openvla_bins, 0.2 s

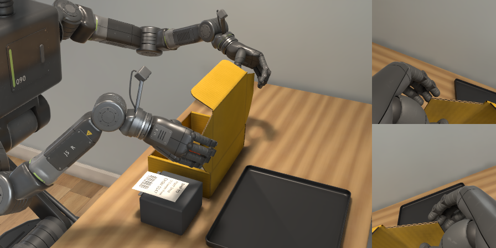R 40 37 1022, 65 18 74, 64 39 -66, 35, tips 15 22 124, 21 72 125, 4 72 125, -13 72 122, -27 74 110. L 189 -125 1298, 0 89 -46, -100 0 0, 35, tips 15 -22 124, 21 -72 125, 4 -72 126, -12 -72 121, -28 -75 109. Base. Camera 753, 1 -86 -51

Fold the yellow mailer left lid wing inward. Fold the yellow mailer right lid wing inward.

127 128 128 128 128 128 89 128 130 128 128 126 128 128 126 128 128 126 128 128 127 128 128 128 128 128 128 128 87 128 126 128 128 130 128 128 130 128 128 130 128 128 130 128 128 128 128
